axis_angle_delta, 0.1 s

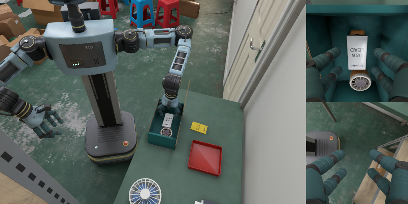R 460 -115 225, 0 44 -90, 100 0 0, 38, tips 19 -27 131, 19 27 131, -19 27 131, -19 -27 131. L 355 397 100, 1 0 -100, 42 91 0, 52, tips 19 34 131, 19 -34 131, -19 -34 131, -19 34 131. Base. Camera 957 207 911, -64 11 -76, 15 99 1

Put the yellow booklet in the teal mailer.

right position: 0.0 0.0 0.0; gripper: 3.8; thumb: 0.0 0.0 0.0; index: 0.0 0.0 0.0; middle: 0.0 0.0 0.0; ring: 0.0 0.0 0.0
left position: -0.5 -1.2 4.3; rotation: -0.20 0.97 -0.13 0.3; gripper: 5.3; thumb: 0.0 0.0 0.0; index: 0.0 -0.1 0.0; middle: 0.0 -0.1 0.0; ring: 0.0 0.0 0.0
base: 0.0 0.0 0.0
